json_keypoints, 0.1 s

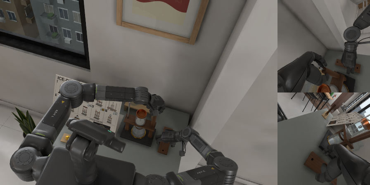R 453 -283 787, 17 -2 -99, 9 100 0, 72, tips 15 3 125, 24 90 125, 6 90 125, -10 40 66, -21 39 60. L 497 -187 1013, 2 -2 -100, -69 72 -3, 24, tips 15 -27 124, 24 -66 126, 6 -67 126, -10 -41 60, -22 -40 55. Base. Camera -253 -151 2037, 64 6 -76, 20 -98 9
{"right": {"points": [433.2, -281.1, 905.5, 449.0, -328.6, 787.2, 457.8, -237.3, 787.3], "thumb": [14.7, 3.4, 124.5], "index": [24.2, 90.1, 125.2], "middle": [5.9, 90.2, 125.1], "ring": [-10.0, 40.1, 66.1], "little": [-21.0, 39.3, 59.7]}, "left": {"points": [494.4, -184.3, 1132.7, 481.5, -170.6, 1012.1, 512.2, -202.5, 1013.3], "thumb": [14.8, -27.1, 124.5], "index": [24.0, -66.2, 125.7], "middle": [6.2, -66.9, 125.8], "ring": [-10.0, -41.2, 60.2], "little": [-21.9, -40.1, 54.8]}, "base": [0.0, 0.0, 0.000]}

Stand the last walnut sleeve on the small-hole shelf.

{"right": {"points": [433.2, -281.3, 905.5, 449.1, -328.9, 787.3, 457.8, -237.5, 787.3], "thumb": [14.8, 2.6, 124.5], "index": [24.2, 90.3, 125.2], "middle": [5.9, 90.3, 125.1], "ring": [-10.0, 40.0, 66.1], "little": [-20.7, 39.4, 59.8]}, "left": {"points": [493.2, -180.7, 1164.2, 478.6, -165.3, 1043.5, 512.7, -200.6, 1044.9], "thumb": [14.8, -23.2, 124.5], "index": [24.0, -70.2, 125.7], "middle": [6.2, -70.9, 125.8], "ring": [-10.0, -40.2, 64.8], "little": [-21.4, -39.8, 57.8]}, "base": [0.1, 0.2, 0.000]}
